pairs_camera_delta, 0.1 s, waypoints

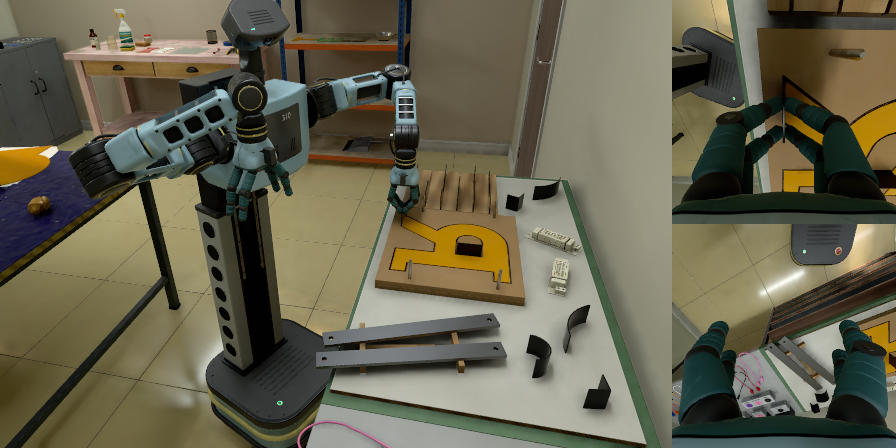R -157 -50 1030, 3 86 50, 62 -41 67, 112, tips 19 -66 131, 19 66 131, -19 66 131, -19 -66 131. L 201 -52 1487, 3 86 50, 97 9 -22, 0, tips 19 6 130, 19 -7 130, -19 -7 130, -19 7 130. Base. Camera 794, -3 -86 -50

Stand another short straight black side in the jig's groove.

R: position x=+0 y=+0 z=+0 ring ring_x=+0 ring_y=+0 ring_z=+0 | L: position x=+0 y=+7 z=+3 grip=+1 thumb thumb_x=+0 thumb_y=-11 thumb_z=-5 index index_x=+0 index_y=+17 index_z=-9 middle middle_x=+0 middle_y=+17 middle_z=-9 ring ring_x=+0 ring_y=-17 ring_z=-9 | base forward=+0 left=+0 turn_left=+0.0
